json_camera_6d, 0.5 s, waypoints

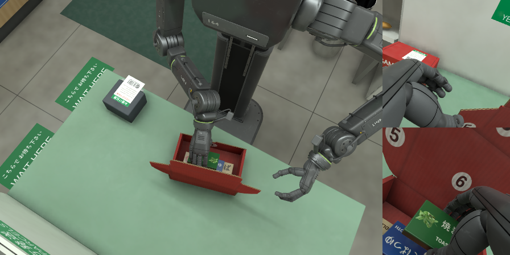R 49 102 1008, 9 58 81, -25 80 -55, 52, tips 12 8 104, 18 72 106, 3 73 105, -10 73 102, -22 69 92. L 246 162 852, -87 21 45, -5 -93 36, 36, tips 13 -15 105, 18 -64 106, 4 -64 105, -10 -64 102, -23 -66 92. Base. Camera 1080, 1 -37 -93
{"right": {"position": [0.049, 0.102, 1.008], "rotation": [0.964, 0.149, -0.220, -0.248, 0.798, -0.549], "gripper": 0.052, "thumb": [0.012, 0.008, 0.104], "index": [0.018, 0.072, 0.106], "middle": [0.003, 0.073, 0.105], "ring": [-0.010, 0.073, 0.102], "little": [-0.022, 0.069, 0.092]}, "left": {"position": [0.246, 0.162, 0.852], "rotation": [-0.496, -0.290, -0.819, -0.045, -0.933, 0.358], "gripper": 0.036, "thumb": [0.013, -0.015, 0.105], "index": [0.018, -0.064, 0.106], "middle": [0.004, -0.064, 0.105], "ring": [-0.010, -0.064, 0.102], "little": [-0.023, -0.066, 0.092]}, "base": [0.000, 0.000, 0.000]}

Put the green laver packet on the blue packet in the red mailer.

{"right": {"position": [0.065, 0.105, 1.008], "rotation": [0.966, 0.134, -0.220, -0.238, 0.786, -0.571], "gripper": 0.037, "thumb": [0.012, 0.026, 0.102], "index": [0.017, 0.063, 0.106], "middle": [0.003, 0.066, 0.104], "ring": [-0.011, 0.070, 0.102], "little": [-0.023, 0.068, 0.092]}, "left": {"position": [0.246, 0.162, 0.851], "rotation": [-0.497, -0.290, -0.818, -0.045, -0.933, 0.358], "gripper": 0.036, "thumb": [0.013, -0.015, 0.105], "index": [0.018, -0.064, 0.106], "middle": [0.004, -0.063, 0.105], "ring": [-0.010, -0.065, 0.102], "little": [-0.023, -0.066, 0.092]}, "base": [0.000, 0.000, 0.000]}
